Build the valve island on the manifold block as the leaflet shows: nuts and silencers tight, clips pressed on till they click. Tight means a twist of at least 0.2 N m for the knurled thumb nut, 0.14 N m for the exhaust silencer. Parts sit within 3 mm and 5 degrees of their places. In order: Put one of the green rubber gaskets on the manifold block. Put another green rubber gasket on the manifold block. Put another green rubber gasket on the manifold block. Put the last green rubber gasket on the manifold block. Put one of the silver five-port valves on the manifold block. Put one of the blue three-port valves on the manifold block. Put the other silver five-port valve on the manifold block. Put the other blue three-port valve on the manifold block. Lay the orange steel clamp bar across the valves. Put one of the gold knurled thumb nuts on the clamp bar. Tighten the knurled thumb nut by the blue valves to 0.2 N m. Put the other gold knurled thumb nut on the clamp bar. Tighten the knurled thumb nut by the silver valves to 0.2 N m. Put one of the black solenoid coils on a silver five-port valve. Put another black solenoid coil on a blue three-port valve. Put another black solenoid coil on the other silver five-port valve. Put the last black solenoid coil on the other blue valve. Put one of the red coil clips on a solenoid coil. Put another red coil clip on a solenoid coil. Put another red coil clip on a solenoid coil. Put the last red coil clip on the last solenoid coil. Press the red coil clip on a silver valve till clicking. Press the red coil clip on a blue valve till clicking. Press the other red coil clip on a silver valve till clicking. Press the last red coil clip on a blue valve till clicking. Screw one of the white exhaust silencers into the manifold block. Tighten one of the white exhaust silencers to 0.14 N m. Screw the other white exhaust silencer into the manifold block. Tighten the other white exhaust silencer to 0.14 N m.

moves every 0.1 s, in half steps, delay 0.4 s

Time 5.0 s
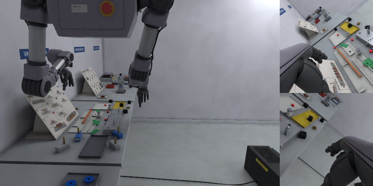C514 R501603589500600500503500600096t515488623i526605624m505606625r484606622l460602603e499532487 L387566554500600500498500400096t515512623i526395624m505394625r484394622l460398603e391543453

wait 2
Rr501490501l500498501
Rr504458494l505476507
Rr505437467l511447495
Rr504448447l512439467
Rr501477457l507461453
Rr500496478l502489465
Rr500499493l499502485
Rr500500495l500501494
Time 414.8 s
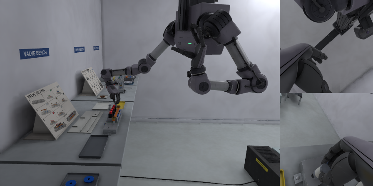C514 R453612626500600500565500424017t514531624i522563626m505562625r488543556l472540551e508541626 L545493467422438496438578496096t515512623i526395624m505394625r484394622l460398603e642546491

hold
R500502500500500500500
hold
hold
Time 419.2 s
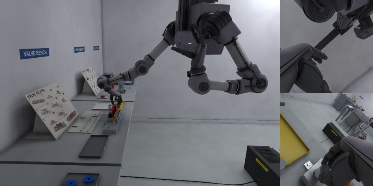C514 R453617627500600500595500531018t514529624i522563625m505562625r488543556l472540551e503541605 L545493467422438496438578496096t515512623i526395624m505394625r484394622l460398603e642546491

R499502498500418500500t500496500i500504500m500504500
R499500498500404500500t501494500i501507500m500508500r500498504l500499503
R502502499500398500500t501495500m500506500r500499505l501498505
R503502501500394500500r500499505l501498506
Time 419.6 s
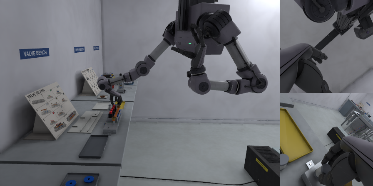C514 R453618627500600500588500547021t514528625i522564626m505564625r488543556l472540551e504543604 L545493467422438496438578496096t515512623i526395624m505394625r484394622l460398603e642546491

R503500501501396502500r500499506l500499505
R500500500499396503500r500499505l500500504
R502502499498394501500r500499504
R500500500501396502500
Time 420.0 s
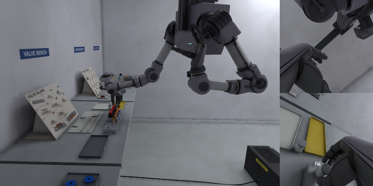C514 R453618626501600500534500594033t515522625i523571626m505571625r488541560l473538554e521554602 L545493467422438496438578496096t515512623i526395624m505394625r484394622l460398603e642546491

R500500500499396503500r500500501
R500500500498396501500
R501500502498394501500
R498498501496394502500
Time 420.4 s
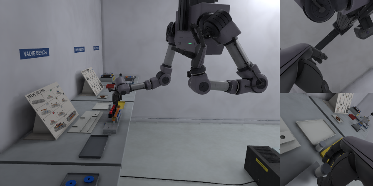C514 R453618626501600500456500590034t515522625i523571626m505571625r489540565l473538559e543561609 L545493467422438496438578496096t515512623i526395624m505394625r484394622l460398603e642546491

R498498501496396502500
R498498501497394499500
R500498500497396499500
R498498501496398500500
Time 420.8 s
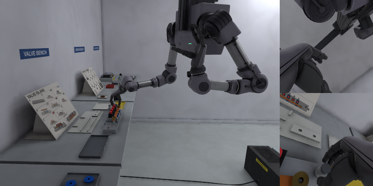C514 R453618626501600501405501532034t515522625i523571626m505571625r489540566l473538559e556559624 L545493467422438496438578496096t515512623i526395624m505394625r484394622l460398603e642546491

R499500503497400499500
R498496501497396499500
R497496499496394497500
R497496499496394497500
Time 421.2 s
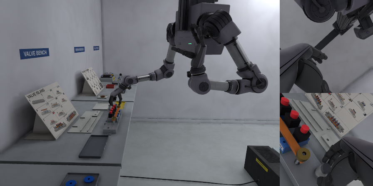C514 R453619627501600502411501455034t515522625i523571626m505571625r489540566l473538559e554552642 L545493467422438496438578496096t515512623i526395624m505394625r484394622l460398603e642546491

R496496497496392497500
R497498499498396496500
R499498498498394496500
R500496496500396496500
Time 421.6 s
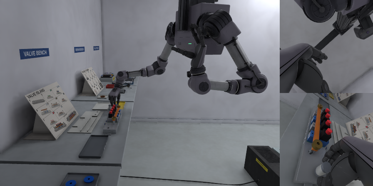C514 R453619627499600502470502405034t515522625i523571626m505571625r489540566l473538559e538546647 L545493467422438496438578496096t515512623i526395624m505394625r484394622l460398603e642546491

R500496496501398497500
R500496496501396497500
R500496496503412496500
R500496496503434496500
